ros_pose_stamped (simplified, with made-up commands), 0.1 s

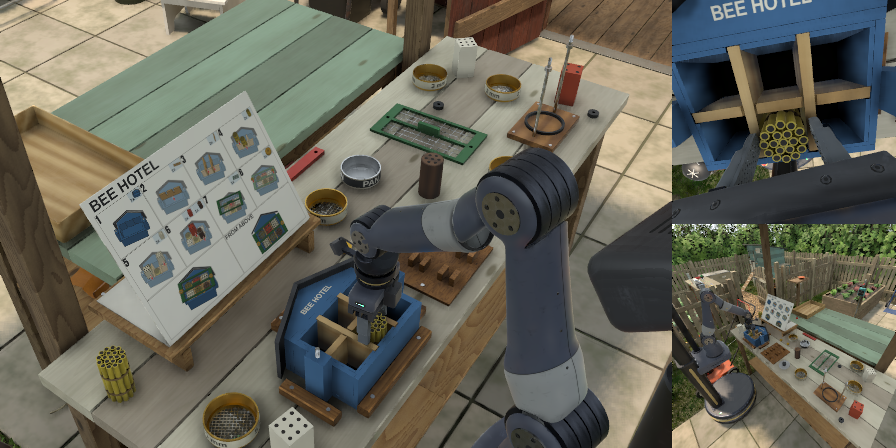R 422 -85 103, 0 1 -100, 14 -99 -1, 60. Base. Camera -27 663 1139, 43 -60 -67, -82 -58 0
pose: {position: {x: 0.4220, y: -0.0846, z: 0.1034}, orientation: {x: -0.997, y: -0.071, z: 0.001, w: 0.003}}
gripper: {position: 0.0600}
base: {forward: 0.0000, left: 0.0000, turn_left: 0.000}

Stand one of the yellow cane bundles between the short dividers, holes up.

pose: {position: {x: 0.4226, y: -0.0844, z: 0.1251}, orientation: {x: -0.997, y: -0.071, z: 0.000, w: 0.003}}
gripper: {position: 0.0654}
base: {forward: 0.0000, left: -0.0001, turn_left: 0.000}
